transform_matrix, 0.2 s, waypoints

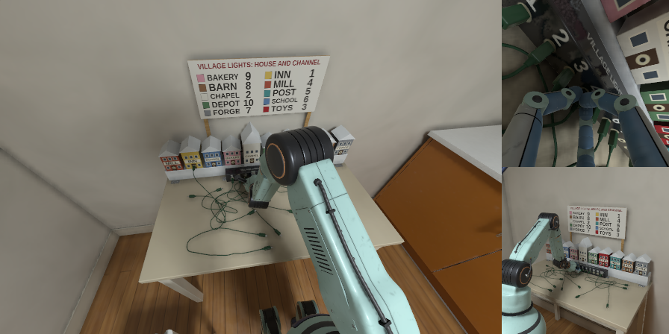R 624 106 836, 86 -5 -50, 20 -88 43, 1, tips 0 -12 145, 0 0 139, -11 7 145. Base. Camera 53 198 1503, 70 -10 -71, -14 -99 0
matrix: 0.465 0.197 0.863 0.624 0.469 -0.882 -0.052 0.106 0.751 0.429 -0.502 0.836; gripper: 0.001; thumb: 0.000 -0.012 0.145; index: 0.000 0.000 0.139; middle: -0.011 0.007 0.145
base: 0.000 0.000 0.000

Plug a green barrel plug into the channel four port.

matrix: 0.460 0.193 0.867 0.630 0.469 -0.882 -0.053 0.105 0.754 0.431 -0.496 0.836; gripper: 0.004; thumb: 0.000 0.005 0.136; index: -0.010 -0.005 0.132; middle: 0.012 -0.007 0.129
